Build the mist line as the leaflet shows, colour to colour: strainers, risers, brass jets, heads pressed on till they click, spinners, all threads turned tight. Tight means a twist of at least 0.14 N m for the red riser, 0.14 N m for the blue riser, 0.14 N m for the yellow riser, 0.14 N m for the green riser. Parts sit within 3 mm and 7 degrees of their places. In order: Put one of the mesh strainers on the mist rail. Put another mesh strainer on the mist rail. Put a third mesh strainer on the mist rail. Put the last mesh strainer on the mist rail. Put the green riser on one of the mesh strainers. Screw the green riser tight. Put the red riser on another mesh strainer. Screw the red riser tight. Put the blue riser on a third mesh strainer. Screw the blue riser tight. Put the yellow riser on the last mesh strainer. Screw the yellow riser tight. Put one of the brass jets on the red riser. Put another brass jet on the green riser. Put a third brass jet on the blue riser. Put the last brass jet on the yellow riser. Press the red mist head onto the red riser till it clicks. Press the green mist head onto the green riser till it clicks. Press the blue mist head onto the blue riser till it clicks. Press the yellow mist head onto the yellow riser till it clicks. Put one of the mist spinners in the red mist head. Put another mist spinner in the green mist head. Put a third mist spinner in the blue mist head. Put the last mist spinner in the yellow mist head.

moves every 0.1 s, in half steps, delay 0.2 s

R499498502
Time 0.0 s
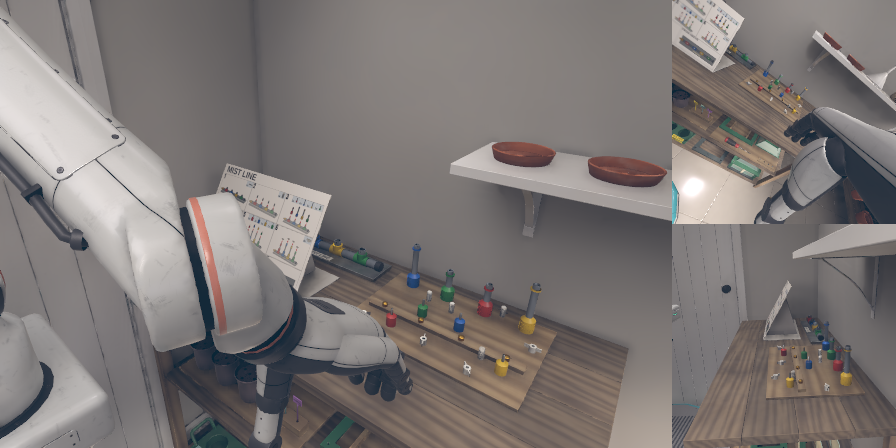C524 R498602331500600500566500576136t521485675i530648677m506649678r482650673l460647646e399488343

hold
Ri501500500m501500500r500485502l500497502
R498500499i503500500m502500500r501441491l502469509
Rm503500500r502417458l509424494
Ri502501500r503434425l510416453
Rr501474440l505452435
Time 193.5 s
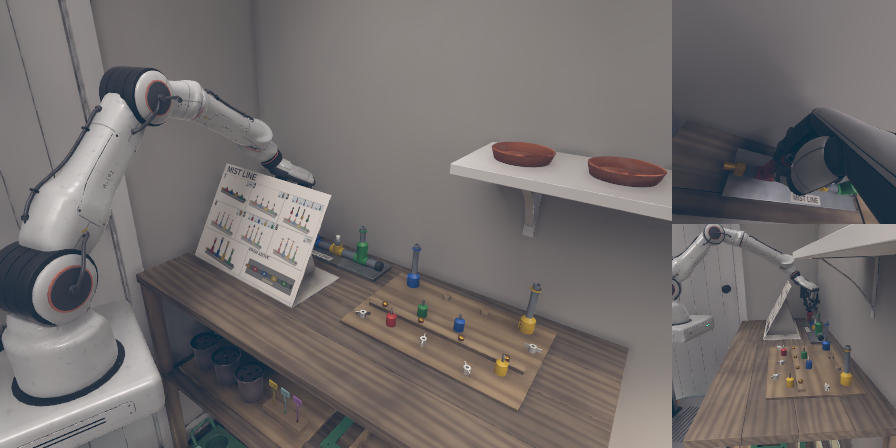C524 R470636559499600500590501544004t520553676i534580678m509578677r486561580l469560572e409535450

R504498501498572498500
R504496501498566498500
R504498501498546500500
R504498499498520500500t506516495
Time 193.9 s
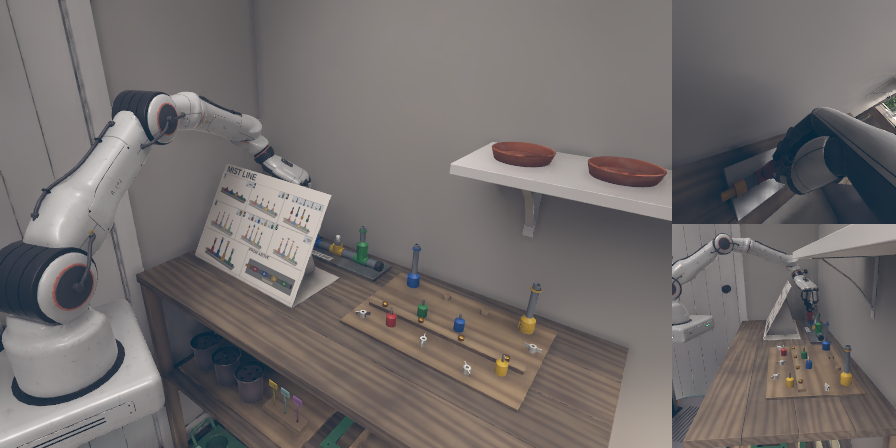C524 R470636559500600501600500494004t519553677i534579677m509577677r486561579l469560572e408546459

hold
hold
R504496499500498500500t505511497i499497499m500497499
R504496499500492500500t501503499i500499499m500499499
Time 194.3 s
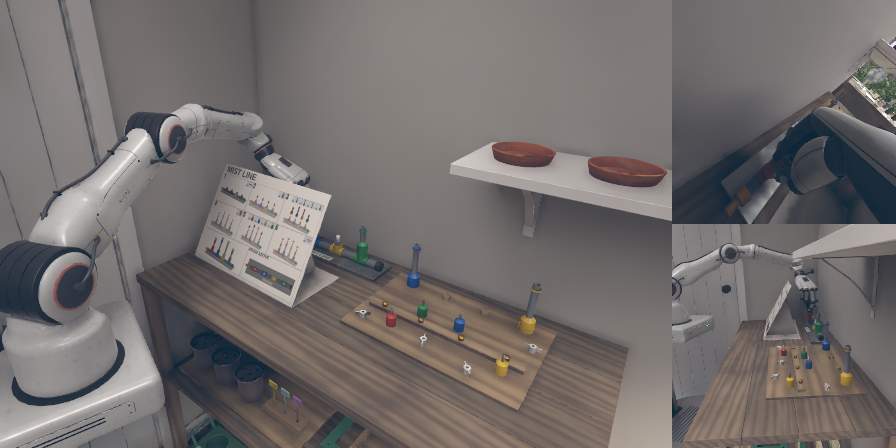C524 R470636559500600500596500473004t519553677i534579677m509577677r486561579l469560572e409555465

R505496497500470498500t500499500i500501500m500501500
R503496497500448498500t500499500i500501500m500502500
R501496496500434500500t500499499i500503500m500503500
R501498496502424500500t500499499i500503500m500503500
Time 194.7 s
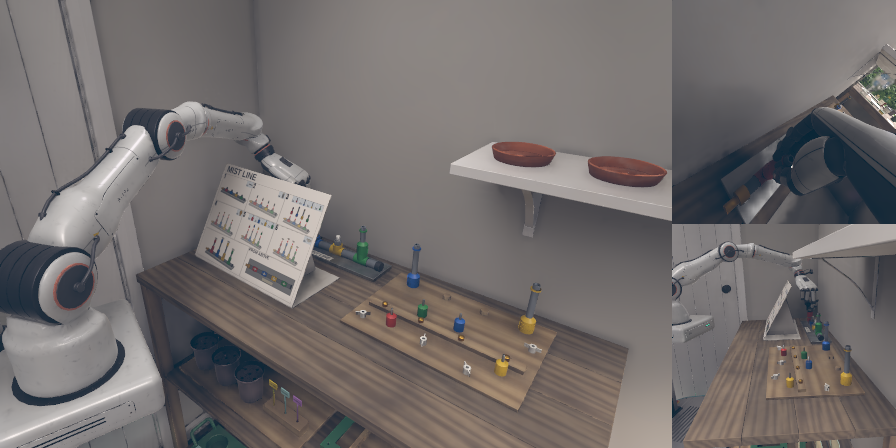C524 R471635559500600500599499488008t519550677i534580677m509578677r486561579l469560572e408547460

R501496494502418500500t500495499i500507500m500507500r500499502l500499502
R499494494502418500500t501495500m500507501r500496505l501498505
R499494496504428501500i500504501r500495506l502496506
R499496496504438501500t502499501m500502501r500498508l500499505
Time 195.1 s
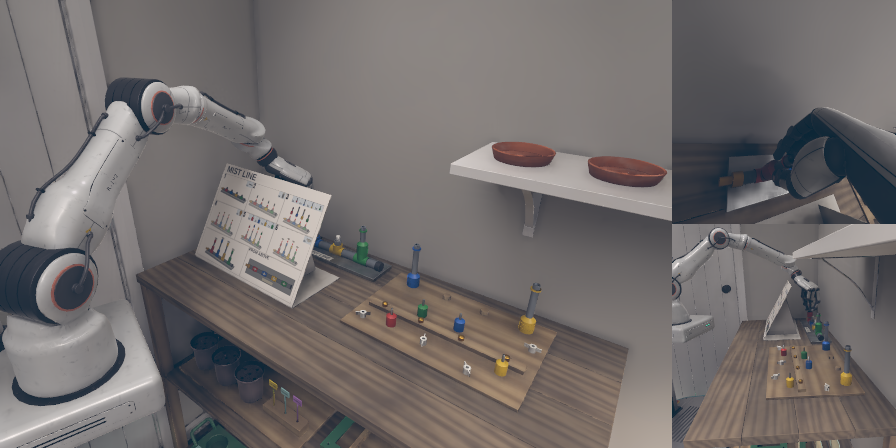C524 R471636559500600498590500544018t519546676i534585677m509584677r486560581l469559573e410533448

R501496496504448501500t501501500r500500506l500500505
R503496495503456503500t501501500m500501500r500500503l500500504
R503496497502464502500r500500503
R503496497502466500500r500500503l500500502
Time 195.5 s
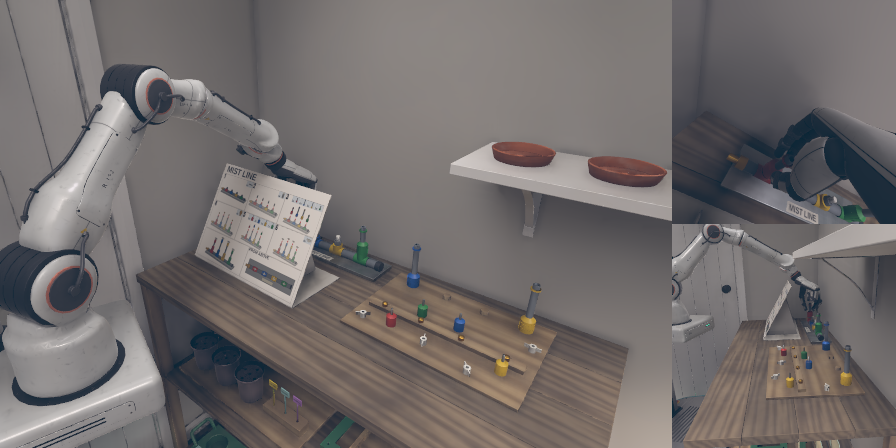C524 R470636559501600499562500579022t521544677i534588678m509587678r486557590l469557581e414530443

R501498496502466500500l501500502
R501496496502466502500r500500502
R501498496502466502500l501499501
R502496498502464500500
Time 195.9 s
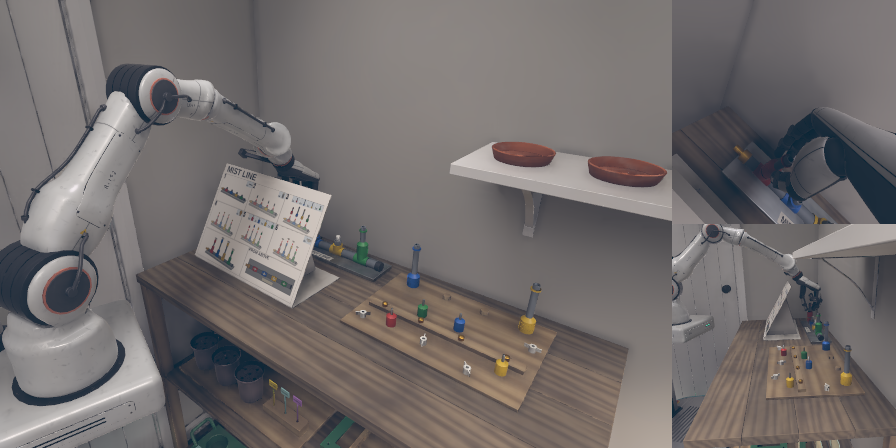C524 R470636559501600499539501592022t521544677i534588678m509588678r486557593l470556584e417531442

R500496498502462500500
R500496498502462502500
R501498496502474502500
R503498497502490502500
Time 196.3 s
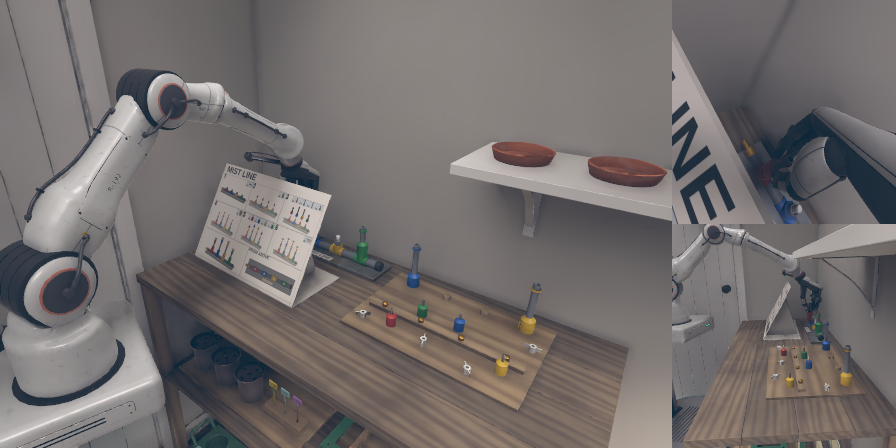C524 R471636559501600499512501599022t521544677i534588678m509588678r486557594l470555584e422534443

hold
hold
R498496498500502500500t500503500i500497500m500498500
R498498498500504500500t500505500i500494500m500495500
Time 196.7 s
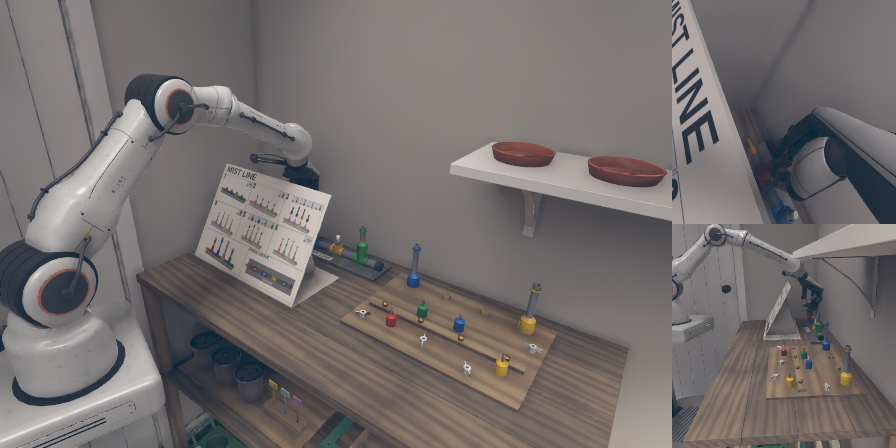C524 R471636559500600500504500600022t521544677i534588678m509588678r486557594l470555584e423535443

R498498498500504500500t500505500i500494500
R501498496500504500500t500505500i500494500m500495500
R500496498500504500500t500505500i500494500m500495500
R498496498500506500500t500505500i500499500m500495500
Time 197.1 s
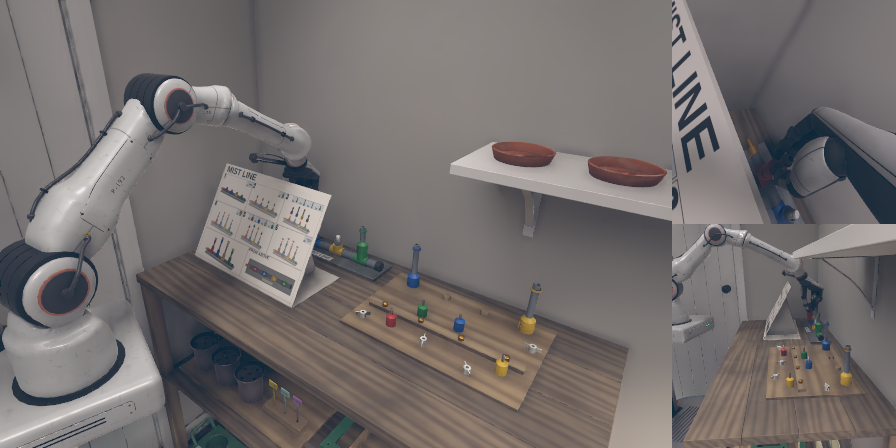C524 R471636559500600500506500600013t521549677i534583678m509584678r486557594l470555584e422534443

Rt500500499m500495500
R499498496500504500500m500495500
R500498498500504500500t501507499i499494499m500498499r500500499
R501498496500504500500t501513497i499492497m500497497r500501496l500501497
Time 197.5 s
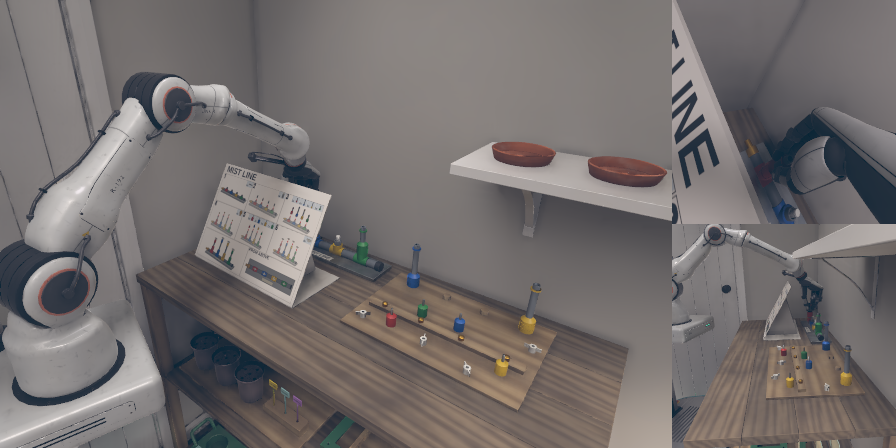C524 R471635559500600500510500599008t521550677i534581679m509578679r486557594l470555584e422534443

R499498496500506500500t501515496i499492497m500496496r500500496l501500496
R498498498500508498500t501513496m500496497r500500496l501501496
R498498498500520500500m500495498r500500496l501501496
R498498498500534500500t501514496i498491497r500500496
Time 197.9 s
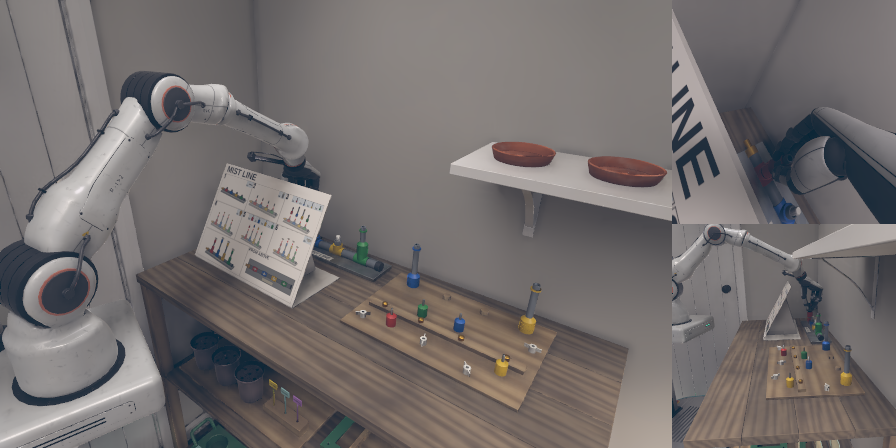C524 R471635559500600499514501599005t521553677i535580678m509578677r486557591l470556582e421533443

R498498498500538498500t502515495i497491497m499494497r499501496l500501497
R498498500500538498500t503515495i497491497r499501496l500501497
R498498500500536498500m500493497r500501496l500501497
R500498500500534498500r500501496l500501497
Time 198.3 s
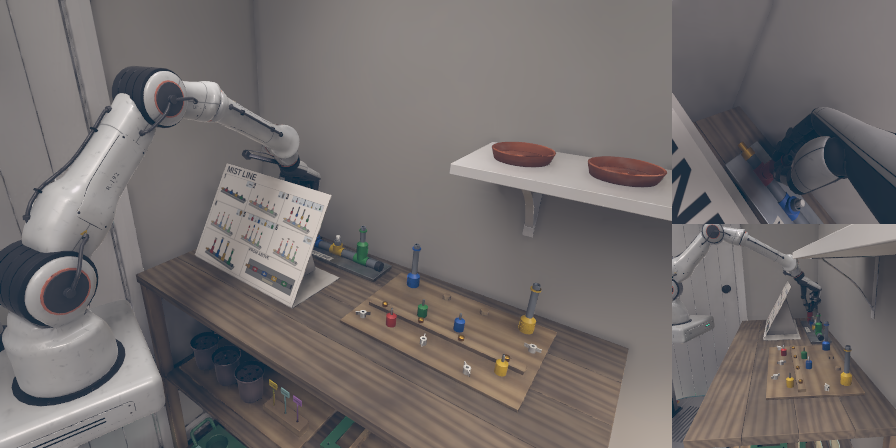C524 R471636559499600500538500593004t519554676i534579678m508578677r486557585l470558577e417531442

R500498498500536500500
R498498498498540500500t505516495m499494497r499502498l500501498
R498498500498546498500
R500498500498554498500
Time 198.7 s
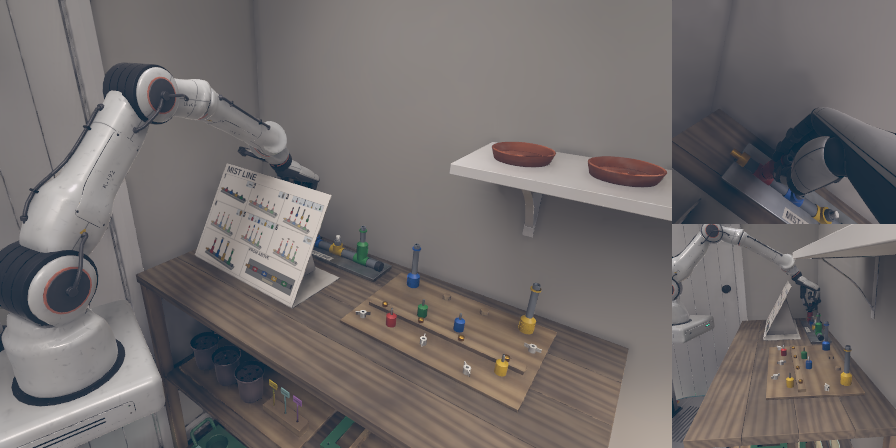C524 R471635559499600500558500581004t519553676i534579678m509577677r486558581l469559573e414530443

R500498500498566498500r500502499
R500498500498580498500
R502498500498584498500
R502498500498580498500
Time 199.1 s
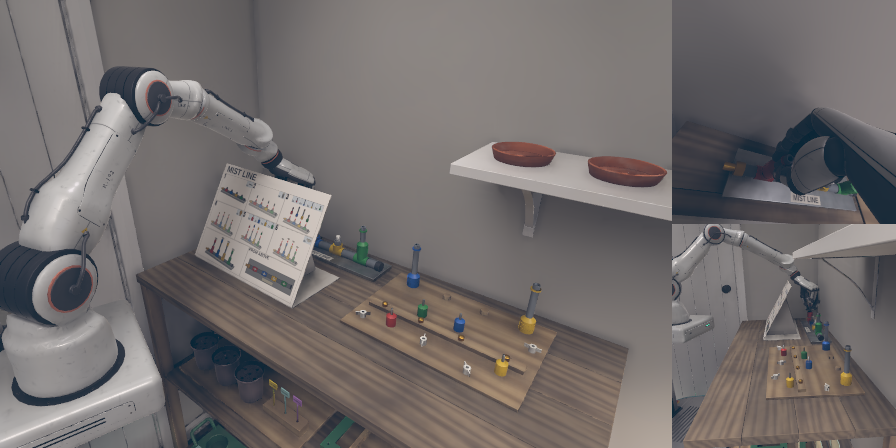C524 R470635559499600500586501551004t520553676i534579678m508577677r486560580l469560572e410533447

R502498500498572498500
R504498501497566497500
R502498498498546500500
R502498498
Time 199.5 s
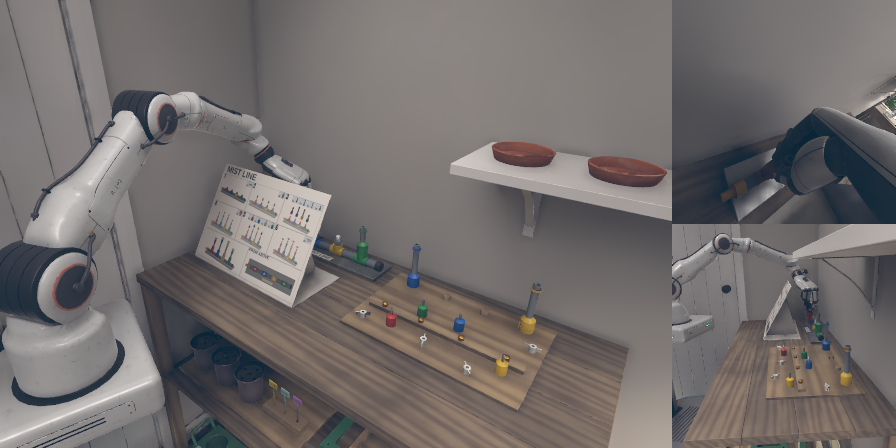C524 R470635559500600501600500493004t519553677i534578678m508577677r486561579l469560572e408546459

R502498498498504500500t507517495m500495498
hold
hold
Rt506516495
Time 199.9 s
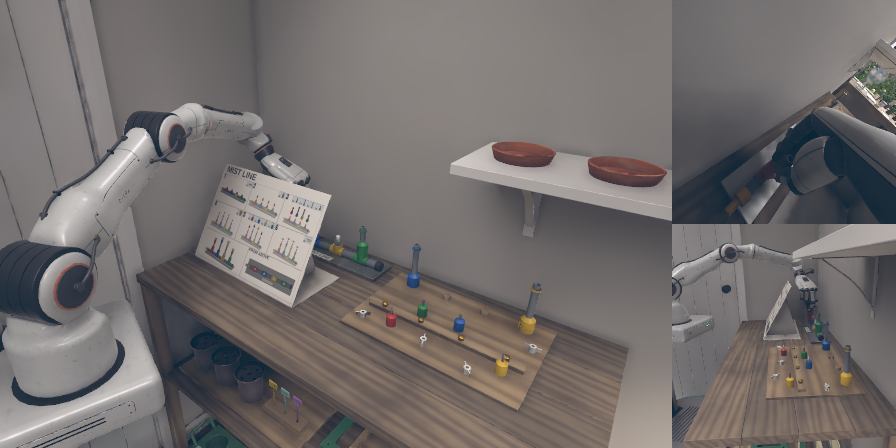C524 R470636559500600500596500473004t519553677i534578678m508577677r486561579l469560572e409555464

R504498499500498500500t503508498i499496499m500498499
R505498497500492500500t500499500i500501500m500501500
R503498497500472500500
R503498497500448500500t500499500i500502500m500502500
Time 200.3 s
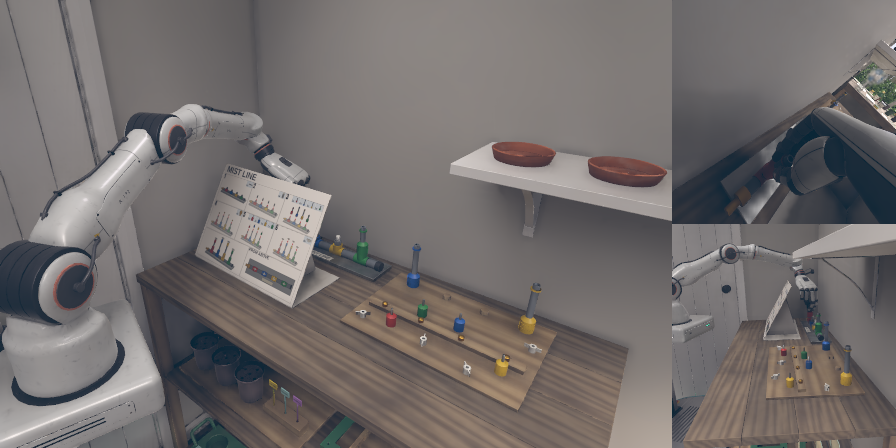C524 R470635559500600499597500475005t519551677i534578678m508577677r486561579l469560572e409554464

R501496496502434500500t500499500i500503500m500504501
R499496496502426500500t500498499i500504500m500504500
R499496496502418500500t501494499i500508500m500509500r500499502l500499502
R499494496504416501500r500497509l501497507
